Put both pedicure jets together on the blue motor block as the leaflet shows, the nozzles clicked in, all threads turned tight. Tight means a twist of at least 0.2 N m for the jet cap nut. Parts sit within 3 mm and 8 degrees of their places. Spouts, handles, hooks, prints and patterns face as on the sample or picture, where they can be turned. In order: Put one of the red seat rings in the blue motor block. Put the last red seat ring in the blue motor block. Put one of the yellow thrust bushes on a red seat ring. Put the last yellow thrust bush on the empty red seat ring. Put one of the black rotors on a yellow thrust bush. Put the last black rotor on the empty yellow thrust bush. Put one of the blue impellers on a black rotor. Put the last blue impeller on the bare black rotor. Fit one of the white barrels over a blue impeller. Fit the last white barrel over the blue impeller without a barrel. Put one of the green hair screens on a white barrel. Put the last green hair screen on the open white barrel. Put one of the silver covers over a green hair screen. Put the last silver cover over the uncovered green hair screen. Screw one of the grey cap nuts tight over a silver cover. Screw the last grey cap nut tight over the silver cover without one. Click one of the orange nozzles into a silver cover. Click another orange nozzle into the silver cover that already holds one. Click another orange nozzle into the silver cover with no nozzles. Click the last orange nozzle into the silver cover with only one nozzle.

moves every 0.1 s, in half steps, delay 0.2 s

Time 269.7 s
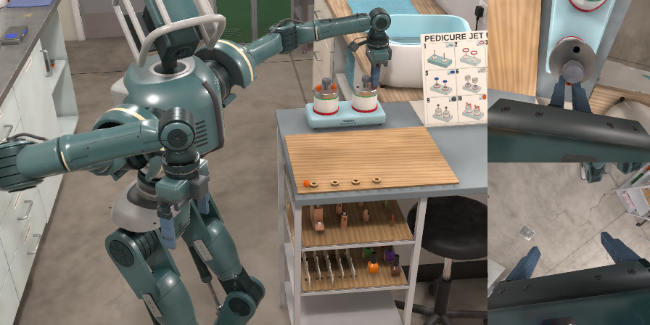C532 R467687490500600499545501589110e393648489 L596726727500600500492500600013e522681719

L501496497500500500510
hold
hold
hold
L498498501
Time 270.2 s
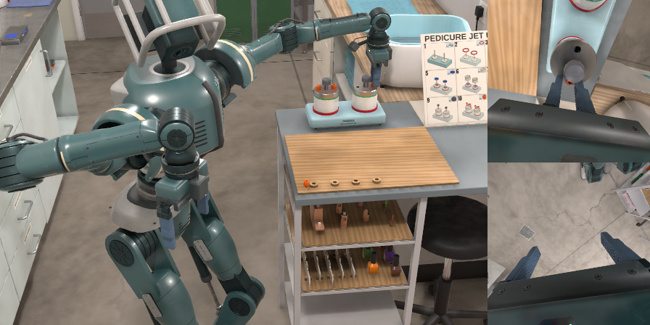C532 R467687490500600499545501589110e393648489 L596725727500600500492500600023e522680719

L500474500
L498448497
L487434475
L471436450500500500503
L458460427
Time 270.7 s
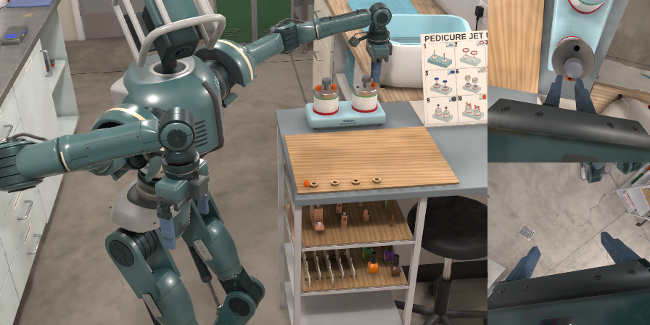C532 R467687490500600499545501589110e393648489 L596718726500600500492500600023e522680718

L445490411e450460529
L440510403e455466523
L439516401e463474516
L441518400e471478511
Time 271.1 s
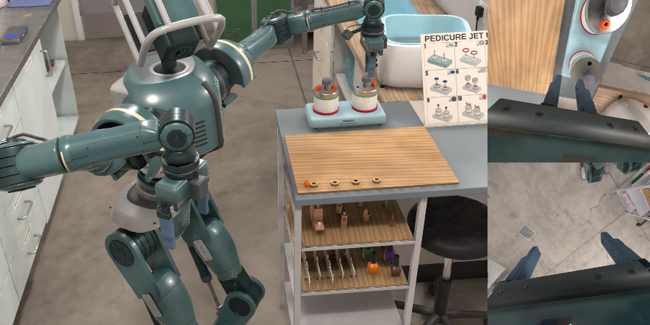C532 R467687490500600499545501589110e393648489 L586711710501600501492499600026e513672724

L441520400
L441520400
L441520400
L442520402
